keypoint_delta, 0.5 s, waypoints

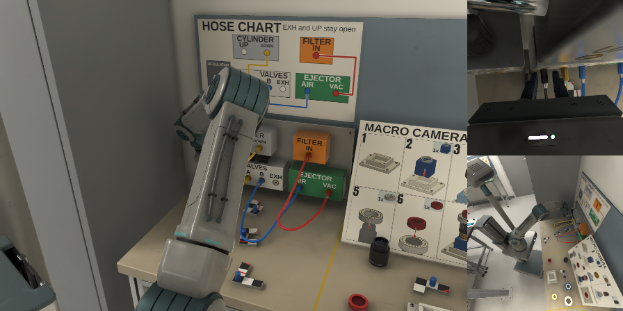R -27 576 1065, 44 85 30, 86 -31 -40, 26. Base. Camera 1490, -2 43 90, 100 4 0

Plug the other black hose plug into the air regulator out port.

R482474493501500500501500500
